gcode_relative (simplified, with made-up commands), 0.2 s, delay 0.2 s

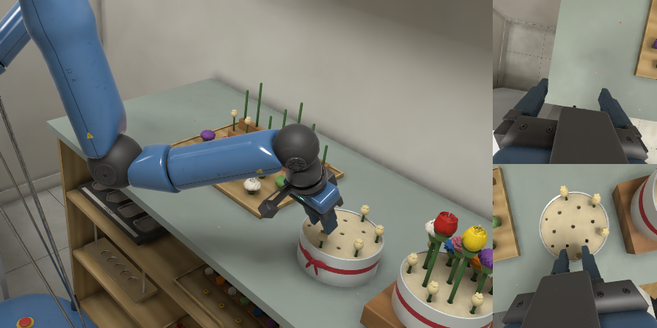R 419 -562 130, 48 -4 -87, -9 -100 0, 26. L 400 238 194, 41 3 -91, -2 -100 -4, 94. Base. Camera -297 -1005 739, 63 58 -52, 71 -70 8

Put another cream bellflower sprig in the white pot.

T1 G91 G1 X21.1 Y41.5 Z3.2 A0.0 B0.0 C0.0 S34.3
